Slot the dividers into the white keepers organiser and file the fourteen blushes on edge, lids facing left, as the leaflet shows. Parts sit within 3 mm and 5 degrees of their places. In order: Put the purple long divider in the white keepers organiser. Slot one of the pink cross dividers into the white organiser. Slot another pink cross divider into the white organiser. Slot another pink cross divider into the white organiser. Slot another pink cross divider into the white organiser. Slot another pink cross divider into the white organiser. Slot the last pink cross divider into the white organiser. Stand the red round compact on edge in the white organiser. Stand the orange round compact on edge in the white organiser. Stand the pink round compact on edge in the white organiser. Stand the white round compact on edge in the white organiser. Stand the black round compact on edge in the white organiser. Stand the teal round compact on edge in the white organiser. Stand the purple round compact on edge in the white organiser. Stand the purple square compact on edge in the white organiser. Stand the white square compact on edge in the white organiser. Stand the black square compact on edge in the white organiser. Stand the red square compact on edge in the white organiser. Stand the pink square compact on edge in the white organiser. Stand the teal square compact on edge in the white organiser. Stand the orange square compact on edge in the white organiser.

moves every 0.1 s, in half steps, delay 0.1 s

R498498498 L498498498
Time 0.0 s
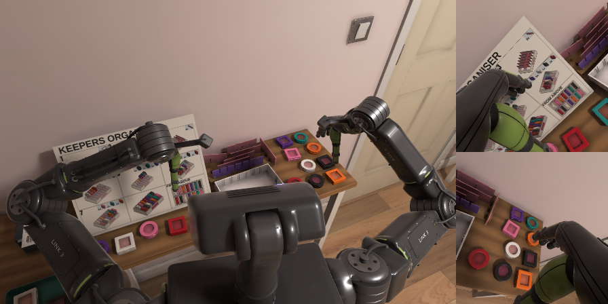C543 R572654420500600500482500598096t515488623i521606624m504606625r487607622l472604602e626652362 L462648390500600500516500401096t515512623i521394624m504394625r487393622l472396602e397629348

R498492498 L498494498
R498480498e500482500 L498480498e500482500
R498462498e500464498 L499462496e500464500
R500450498e500454500 L499450496e500454500
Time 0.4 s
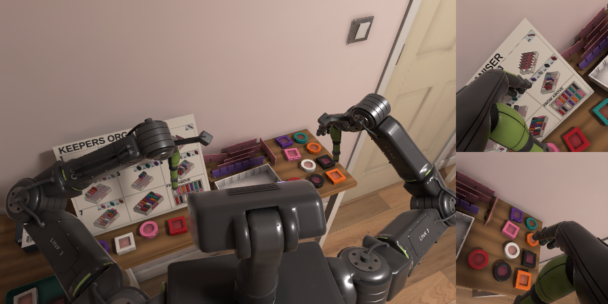C543 R572651420500600499482501598096t515488623i521606624m504606625r487607622l472604602e626651363 L462645391500600500516500401096t515512623i521394624m504394625r487393622l472396602e397627348

R499446496e497454504 L498448498e502452500
R499448496e497456504 L500450498e502454500
R498456498e500460502 L500456498e500460500
R500462498e500464500 L498462498e500466500
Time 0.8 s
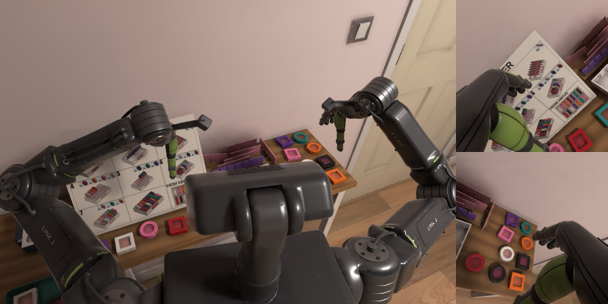C543 R572640420500600499482501598096t515488623i521606624m504606625r487607622l472604602e625641363 L462634390500600500516500401096t515512623i521394624m504394625r487393622l472396602e397617348

R500472498e503470496 L498472498e498472500
R498484498e505478493 L498486498e496480499
hold
hold
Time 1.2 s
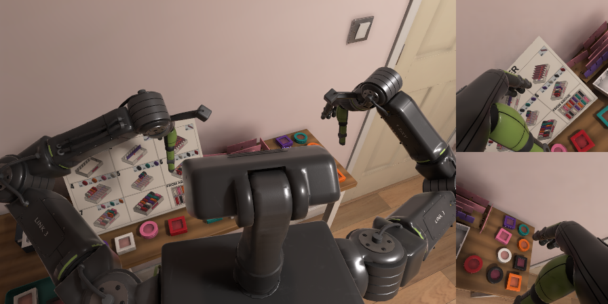C543 R572635420500600499482501598096t515488623i521606624m504606625r487607622l472604602e626634362 L462629390500600500516500401096t515512623i521394624m504394625r487393622l472396602e397611348

hold
hold
hold
B500496502
B500490505
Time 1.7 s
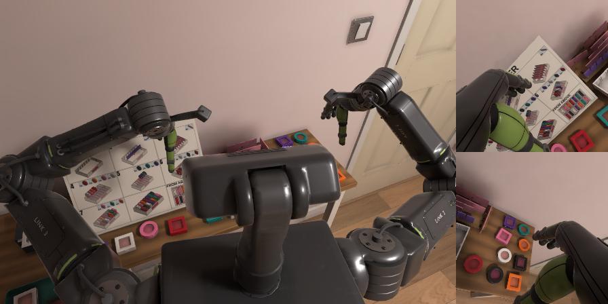C543 R572635420500600499482501598096t515488623i521606624m504606625r487607622l472604602e626634362 L462630390500600500516500401096t515512623i521394624m504394625r487393622l472396602e397611348

B500483508
B500476511
B500468515
B501462518
